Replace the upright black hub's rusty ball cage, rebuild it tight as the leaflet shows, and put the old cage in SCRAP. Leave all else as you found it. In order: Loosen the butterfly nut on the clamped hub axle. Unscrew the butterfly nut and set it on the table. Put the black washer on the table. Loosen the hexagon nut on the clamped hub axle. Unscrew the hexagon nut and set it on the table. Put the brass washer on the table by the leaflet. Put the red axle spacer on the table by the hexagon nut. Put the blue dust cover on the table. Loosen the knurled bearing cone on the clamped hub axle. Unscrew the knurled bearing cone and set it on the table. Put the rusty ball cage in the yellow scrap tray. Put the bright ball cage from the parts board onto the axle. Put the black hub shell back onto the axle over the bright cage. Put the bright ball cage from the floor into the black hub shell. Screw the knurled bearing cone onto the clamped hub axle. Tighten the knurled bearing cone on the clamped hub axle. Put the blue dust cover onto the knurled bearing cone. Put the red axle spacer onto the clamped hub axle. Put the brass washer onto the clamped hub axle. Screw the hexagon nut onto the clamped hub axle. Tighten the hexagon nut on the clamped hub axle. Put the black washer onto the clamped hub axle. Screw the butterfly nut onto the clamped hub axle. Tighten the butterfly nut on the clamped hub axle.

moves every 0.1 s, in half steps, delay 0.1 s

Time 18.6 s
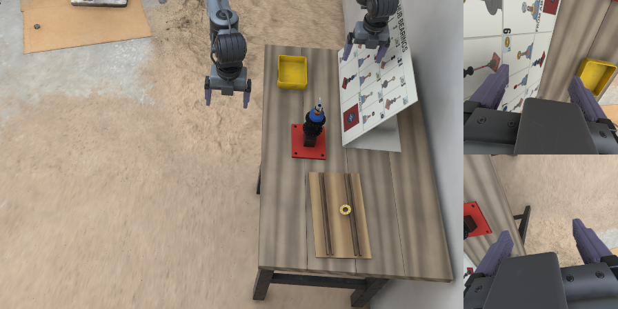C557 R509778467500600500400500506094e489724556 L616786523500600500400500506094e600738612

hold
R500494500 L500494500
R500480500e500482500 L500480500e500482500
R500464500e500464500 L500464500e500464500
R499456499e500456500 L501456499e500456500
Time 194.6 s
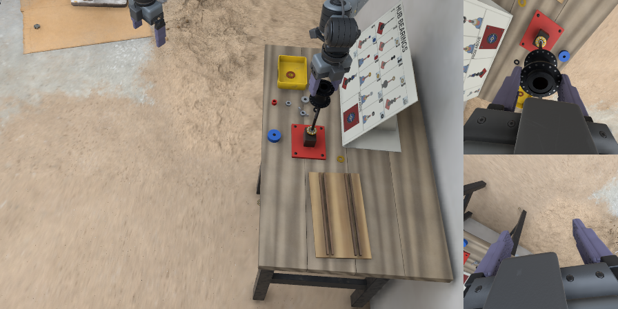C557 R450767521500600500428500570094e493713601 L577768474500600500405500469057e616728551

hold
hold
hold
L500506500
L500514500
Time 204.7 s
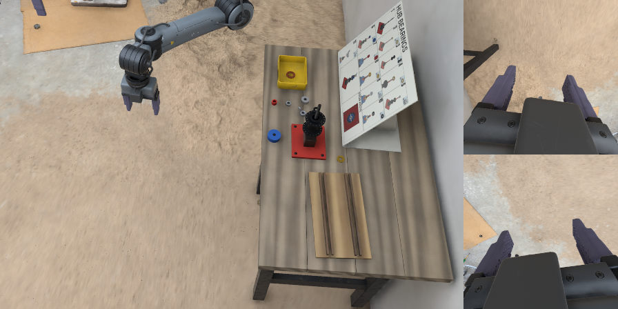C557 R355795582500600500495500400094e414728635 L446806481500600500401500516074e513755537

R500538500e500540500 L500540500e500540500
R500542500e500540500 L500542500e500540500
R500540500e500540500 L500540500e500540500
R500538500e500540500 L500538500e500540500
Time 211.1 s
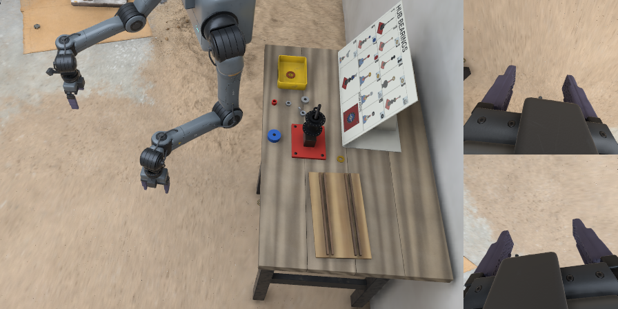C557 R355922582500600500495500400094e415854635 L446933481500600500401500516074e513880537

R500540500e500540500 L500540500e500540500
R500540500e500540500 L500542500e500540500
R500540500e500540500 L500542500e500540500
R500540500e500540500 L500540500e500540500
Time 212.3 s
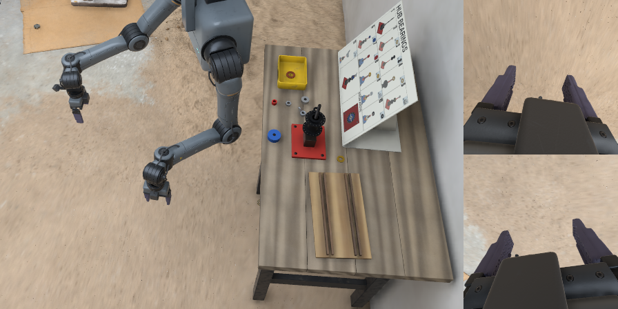C557 R355947582500600500495500400094e415881634 L446958481500600500401500516074e513907537

R500504500
hold
L500502500
hold
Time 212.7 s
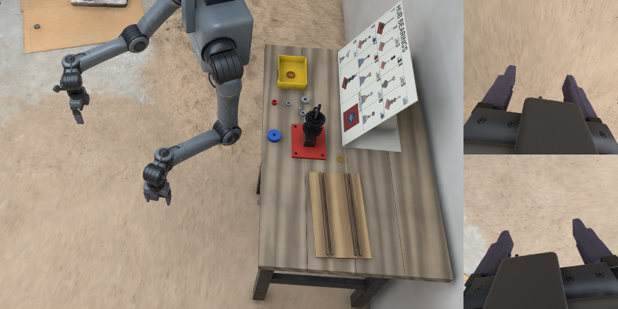C557 R355947582500600500495500400094e415882634 L446958481500600500401500516074e514909536

hold
hold
L494500500497504500500
L482500498494510500500
L468502498489518502500
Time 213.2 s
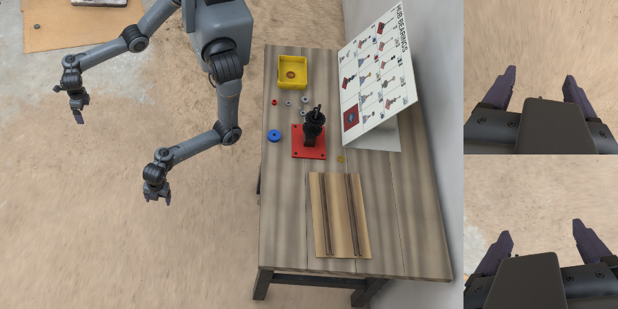C557 R355947582500600500495500400094e415882634 L445959481500600499402500518074e514909536

L449502498483528502500
L436502502477538502500
L423500506473546503500
L416502513469552505500
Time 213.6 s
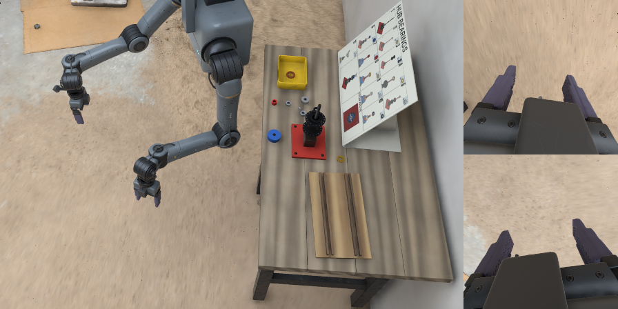C557 R355947582500600500495500400094e415882634 L433959481497599485409503541074e513908532

L410504524466558505500
L411508537466564505500e490492460
L416514548466568505500
L423520558466570505500
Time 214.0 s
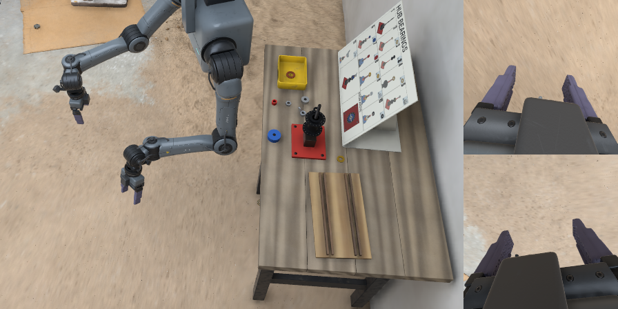C557 R355948582500600500495500400094e415882634 L414960487483592465435516574074e511907523

L437528567469570505500
L455536572473568503500e501488463
L472542576476564501500e503486462
L488544569480560499500e503486465
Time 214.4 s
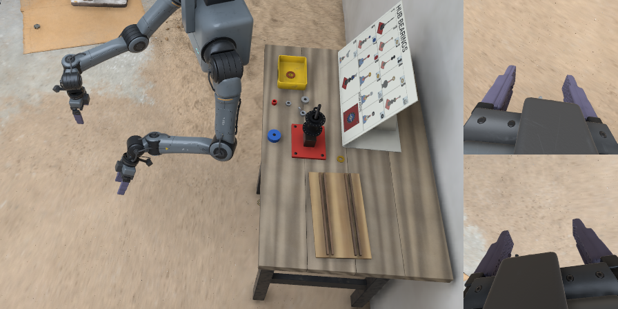C557 R355948582500600500495500400094e415882634 L401968503459582460484537591074e510903512

L499544564483554499500e505486470
L510542554487546498500e504488475
L514536544490536498500e504490477
L516530532493526498500e503492483
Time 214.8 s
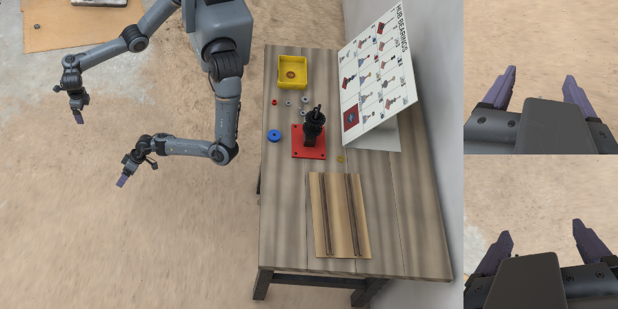C557 R355947582500600500495500400094e415882634 L402976514448578467514546588074e510901508

L511518517496516498500
L504508507499508499500
hold
L500500500
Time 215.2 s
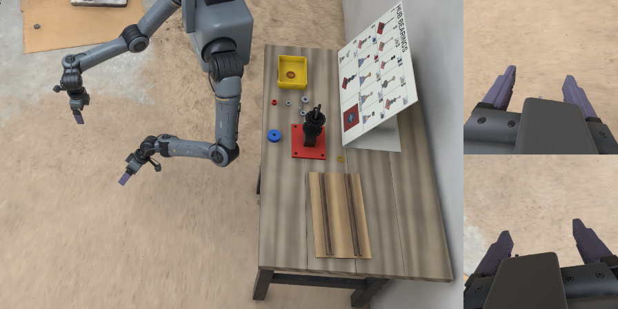C557 R355948582500600500495500400094e415882634 L404980518445578470523549584074e511900505

hold
hold
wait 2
L501504504500504500500
L507512510499510499500
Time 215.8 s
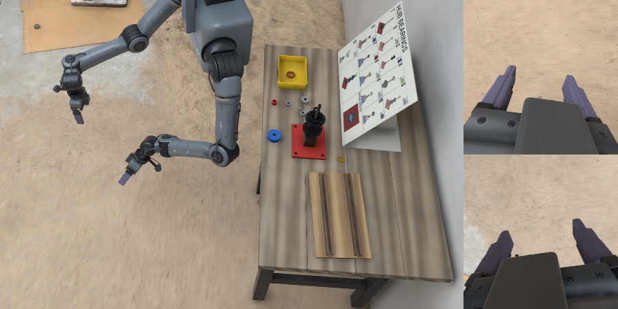C557 R355948582500600500495500400094e415882634 L404980518445578470524549584074e511900505

L516522520496518498500e500492486
L530534529494528497500e499488479
L543544534493536496500e501486475
L561556539492542491500e504484472
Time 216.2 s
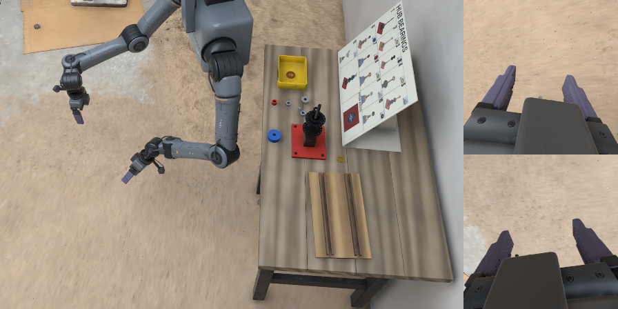C557 R355947582500600500495500400094e415882634 L410987524442578479541551575074e511898501

L581568539493548490500e505482468
L606576535493554487500e507476463
L634578526495556483500e510472461
L657578512498556480500e511470459
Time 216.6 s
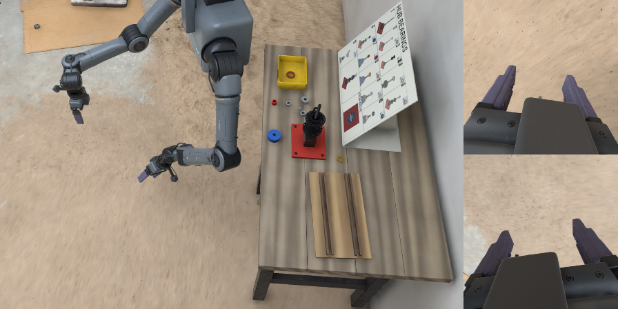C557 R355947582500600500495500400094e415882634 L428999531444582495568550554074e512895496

L677574499501556475500e513468458
L694564482502554473500e514464459
L705552467505550470500e513464461
L708536456507544469500e512464464
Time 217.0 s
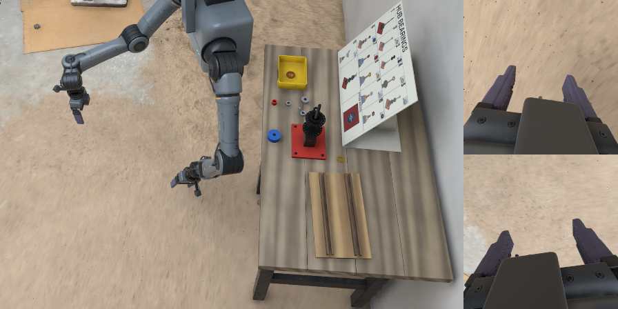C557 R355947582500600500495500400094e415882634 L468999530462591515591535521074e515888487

L700518450507538469500e514466468
L687504448507532469500e512468472
L666494449507526472500e511472476
L637486454506520478500e509476480
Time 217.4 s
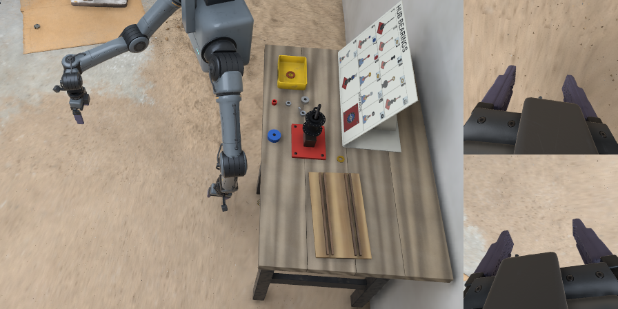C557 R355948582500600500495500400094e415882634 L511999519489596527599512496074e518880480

L609484464505514482500e508480485
L574488474503510486500e505486490
L540492487e502494496
L513498496e501496499
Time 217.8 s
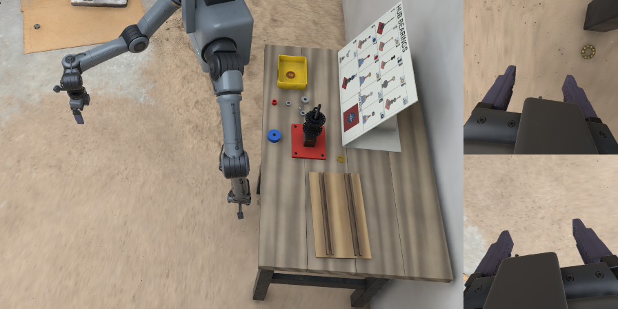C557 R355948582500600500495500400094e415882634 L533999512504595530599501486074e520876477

L500500500501500499500
hold
hold
L515504505500500500472
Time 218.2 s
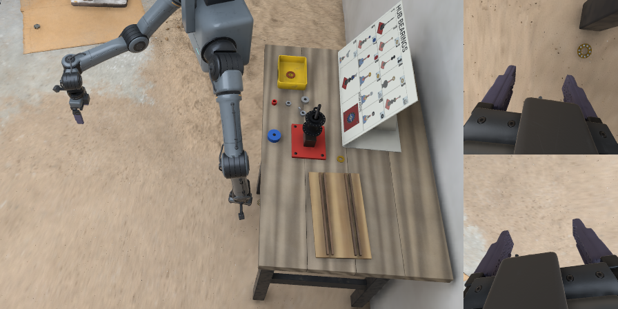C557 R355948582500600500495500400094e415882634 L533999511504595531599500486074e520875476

L532510511
L550514519
L563518523
L567520522
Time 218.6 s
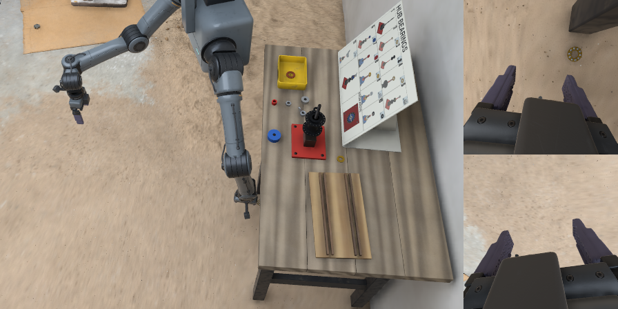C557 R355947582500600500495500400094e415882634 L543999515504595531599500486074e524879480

L567520522
L560524520
L550530521
L533534521
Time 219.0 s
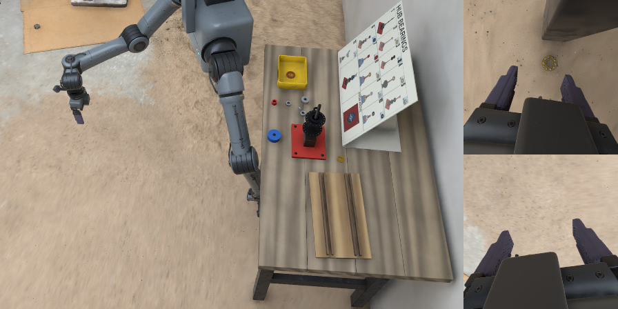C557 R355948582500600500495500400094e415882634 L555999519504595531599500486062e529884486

L519534518
L508526512
L501518504
L500508500
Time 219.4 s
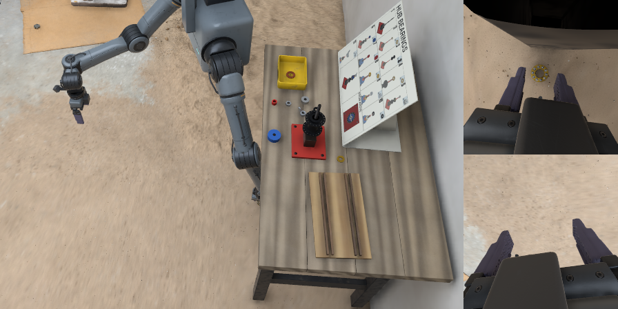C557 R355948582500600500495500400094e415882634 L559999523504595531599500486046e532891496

L500502497
hold
hold
L501512504
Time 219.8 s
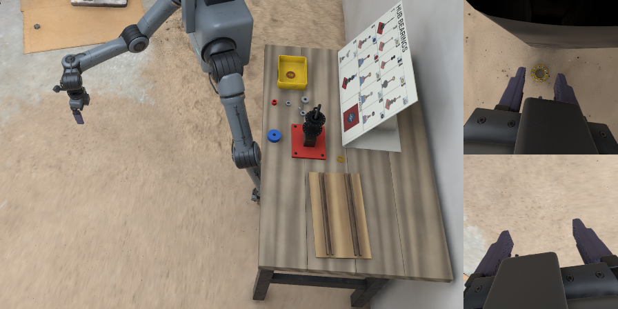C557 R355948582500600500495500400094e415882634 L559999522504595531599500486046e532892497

L501524507
L501528513
L502526511
L503520509
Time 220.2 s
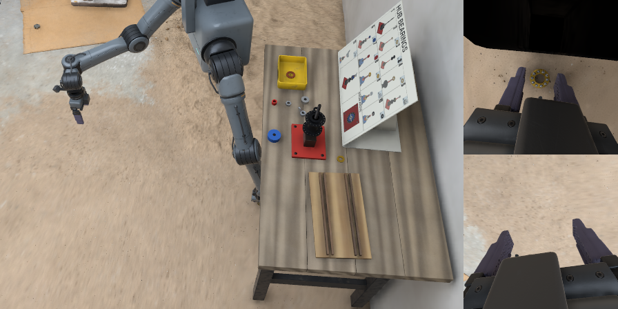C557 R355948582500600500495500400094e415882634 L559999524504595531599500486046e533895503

L501514504
hold
L499500499
hold
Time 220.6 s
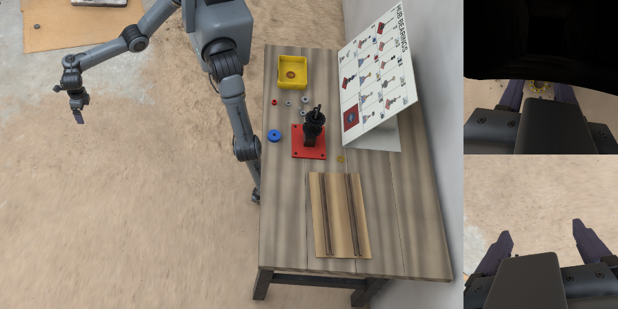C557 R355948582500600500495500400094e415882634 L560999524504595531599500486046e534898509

L501500501
hold
hold
L500500500500500500460
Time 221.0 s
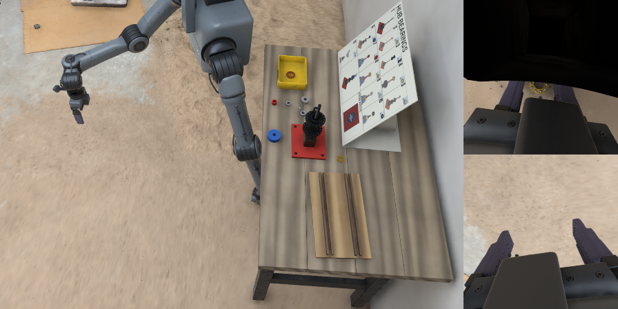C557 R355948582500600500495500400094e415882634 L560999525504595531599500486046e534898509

L499500499500500500460
L500500500500500500460
hold
L500500500500500500467
hold
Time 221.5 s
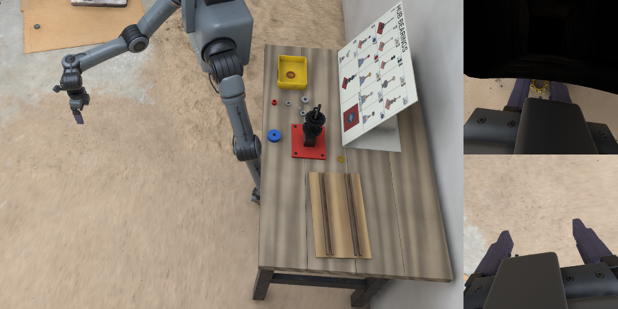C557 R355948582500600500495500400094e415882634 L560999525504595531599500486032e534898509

L500500500
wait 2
L500490497
L499476493
L494458481
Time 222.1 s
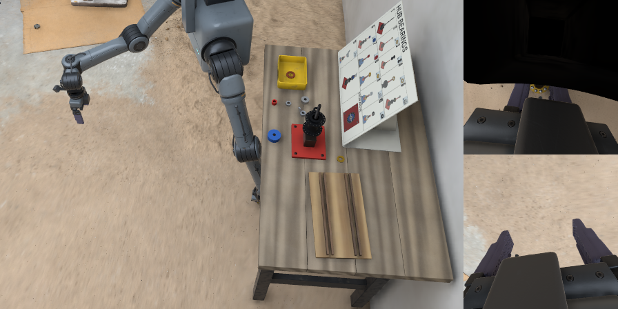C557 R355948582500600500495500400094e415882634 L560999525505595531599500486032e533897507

L485446475
L471446472
L454454474
L441464478
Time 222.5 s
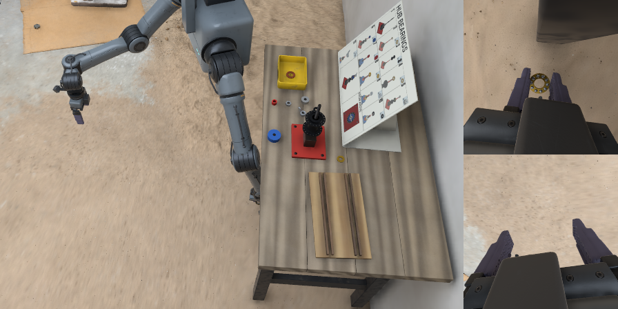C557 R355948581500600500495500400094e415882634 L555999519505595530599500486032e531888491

L436474481
L436478481
L443478480
L454480480
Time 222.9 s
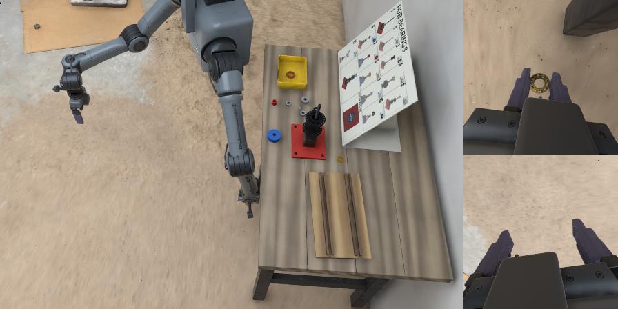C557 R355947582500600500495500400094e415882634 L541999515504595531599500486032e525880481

L462486483e481484482
L472490491e483490488
L483494497
L493498498
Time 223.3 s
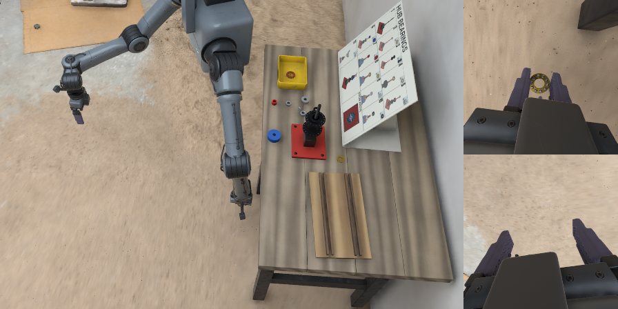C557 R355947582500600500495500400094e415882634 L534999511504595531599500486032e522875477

hold
hold
hold
hold
L490502504500498500500
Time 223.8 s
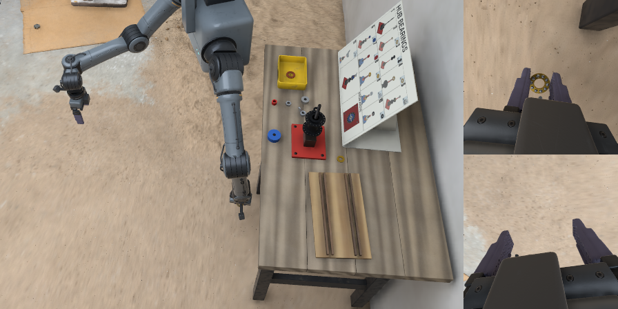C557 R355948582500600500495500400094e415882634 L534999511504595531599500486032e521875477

L470506515501494501500
L440510526501490504500
L410514538503484506500
L384514549504476507500e487520515
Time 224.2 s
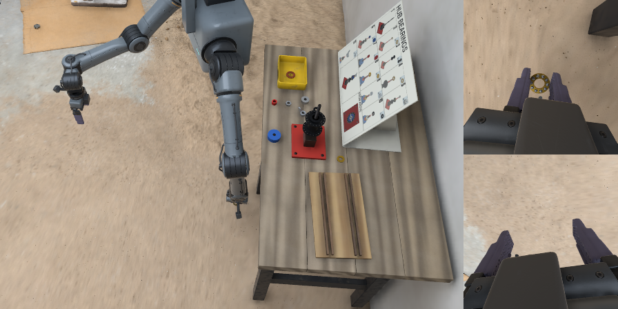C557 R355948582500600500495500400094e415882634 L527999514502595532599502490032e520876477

L361510554505470509500e490522518
L347502556505466511500e487524521
L334492554504460513500e487524521
L329480548504454513500e489524521
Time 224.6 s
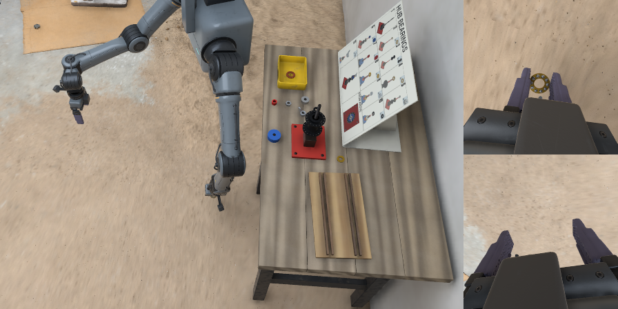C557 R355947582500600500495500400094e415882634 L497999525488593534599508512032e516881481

L326468540504452513500e494524522
L329458528502450514500e498524527
L338450517500448514500e502526528
L350444504498446516500e503526530
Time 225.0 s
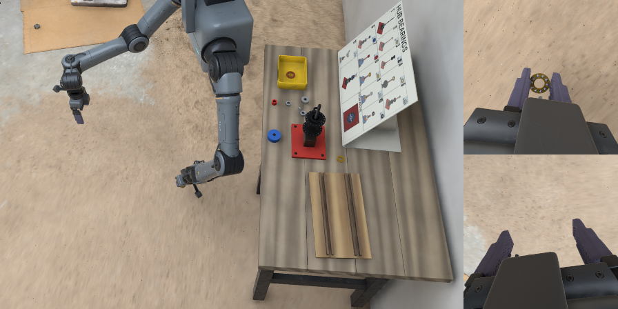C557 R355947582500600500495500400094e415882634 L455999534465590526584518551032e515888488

L364440493497446514500e505526531
L382438482495448513500e505526534
L396438474495450513500e503526535
L412442467494454511500e500524533
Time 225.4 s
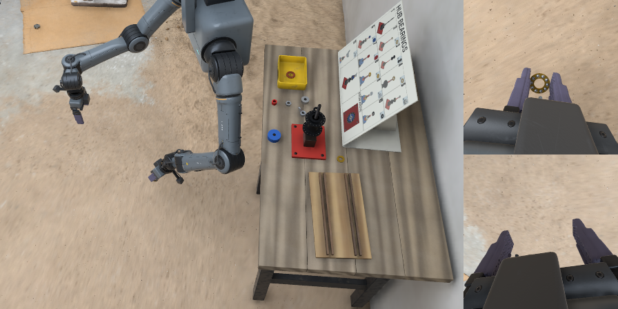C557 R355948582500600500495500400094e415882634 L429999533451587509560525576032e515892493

L432450465494460508500e498520530
L453460470496468507500e498514524
L474474481496480504500e498510516
L489488491
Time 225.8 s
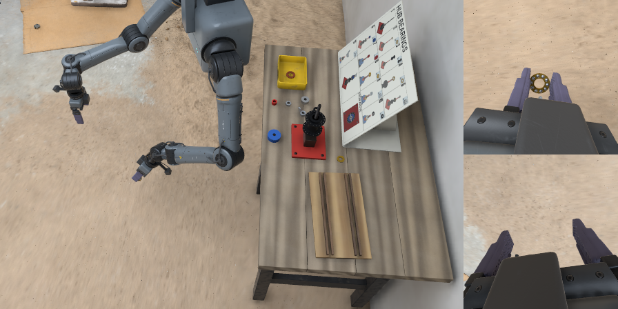C557 R355947582500600500495500400094e415882634 L413988525445583489531532590032e515897500

L497496497499498501500
hold
hold
hold
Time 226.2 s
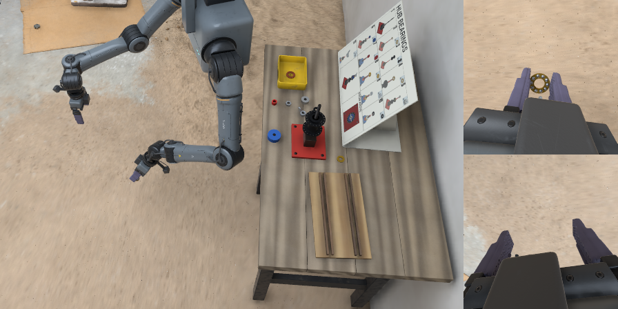C557 R355948582500600500495500400094e415882634 L413987525445583487529533590032e515897500

L499500499
L495496494501494499500
L486486488503488497500
L478476479503482497500e497508514
L471468469504474496500e496512523
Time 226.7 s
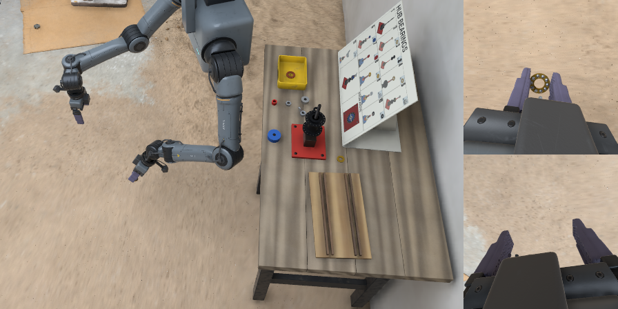C557 R355948582500600500495500400094e415882634 L410984522447584484521531593032e514898502

L472462461506466495500e495514527
L473456451509458495500e492516529
L481454439509452495500e492518535
L488450426509446495500e492518538
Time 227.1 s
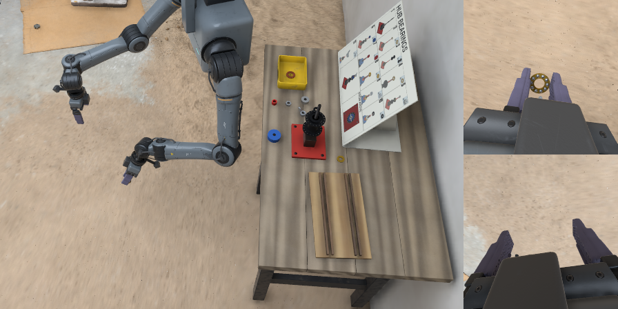C557 R355948582500600500495500400094e415882634 L405976513456586476498526597032e513900506

L501446417511438495500e490516539
L517446404514432498500
L540452397516426499500
L561458396517424501500
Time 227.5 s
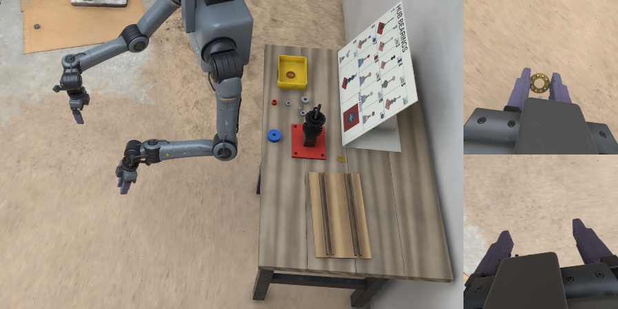C557 R355947582500600500495500400094e415882634 L407965494472590468453517587032e512904515

L580466401516424502500
L591474412513428505500
L593482427511436506500
L591488442508444506500
